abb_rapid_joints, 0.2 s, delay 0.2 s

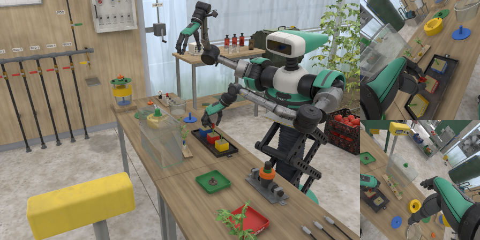R joints 131 56 -60 83 -97 115 -155, 464 -332 444, 0 0 -100, 100 0 0, 96, tips 15 -12 123, 21 106 124, 4 106 125, -13 107 122, -28 104 102. L joints 91 14 -72 91 70 -70 27, 498 -139 109, -9 -7 -99, -64 77 0, 16, tips 14 -29 125, 22 -59 125, 3 -60 125, -13 -83 122, -28 -85 109. Torso joints 200. Base. Camera 1436 802 743, -56 -72 -42, -78 63 -5
T_ROB_R: MoveAbsJ [131.3,55.6,-59.6,83.1,-96.9,114.7,-154.8], vmax, fine, tool0;
T_ROB_R: g_MoveTo 96.0;
T_ROB_R: Set_thumb [15.0,-12.0,123.1];
T_ROB_R: Set_index [21.1,105.6,124.2];
T_ROB_R: Set_middle [4.0,106.3,125.3];
T_ROB_R: Set_ring [-12.5,106.7,121.6];
T_ROB_R: Set_little [-28.1,104.4,102.2];
T_ROB_L: MoveAbsJ [90.8,13.6,-71.6,91.5,70.4,-70.2,27.4], vmax, fine, tool0;
T_ROB_L: g_MoveTo 15.6;
T_ROB_L: Set_thumb [14.3,-28.9,124.6];
T_ROB_L: Set_index [21.8,-59.4,125.0];
T_ROB_L: Set_middle [3.5,-59.6,125.2];
T_ROB_L: Set_ring [-12.5,-82.8,121.7];
T_ROB_L: Set_little [-27.8,-84.5,109.3];
Set_torso [199.5];
Set_base [0.0,0.0,0.0];

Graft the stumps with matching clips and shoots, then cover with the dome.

T_ROB_R: MoveAbsJ [131.1,55.7,-59.6,83.3,-96.9,114.6,-154.8], vmax, fine, tool0;
T_ROB_R: Set_thumb [14.9,-12.0,123.1];
T_ROB_L: MoveAbsJ [94.1,13.8,-74.3,96.5,63.1,-71.5,30.9], vmax, fine, tool0;
T_ROB_L: g_MoveTo 21.3;
T_ROB_L: Set_thumb [15.3,-28.9,124.6];
T_ROB_L: Set_index [20.8,-64.4,125.0];
T_ROB_L: Set_middle [3.5,-65.2,125.3];
T_ROB_L: Set_ring [-12.5,-78.5,121.7];
T_ROB_L: Set_little [-27.7,-80.7,109.4];
Set_torso [200.5];
